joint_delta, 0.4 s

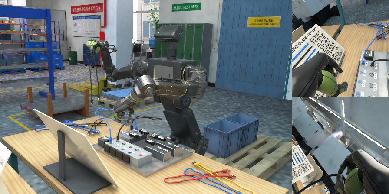R joints 20 71 29 122 96 -53 -10, 429 -312 493, 73 30 -61, 44 48 76, 0, tips 17 34 107, 19 50 108, 7 45 63, -10 43 56, -22 42 51. L joints 86 37 -74 52 113 -77 -32, 605 219 230, -23 -19 -95, -64 77 1, 15, tips 15 -26 124, 15 -68 126, 6 -43 74, -10 -40 66, -21 -39 60. Torso joints 451. Base. Camera 1358 1113 612, -69 -69 -23, -71 70 3

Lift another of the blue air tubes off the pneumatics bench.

Rt501508496i502492494m500500500r500500500l501499501 L500500500500500500500501t500500501i500500500m500499500r500500499l500500500 B500500500
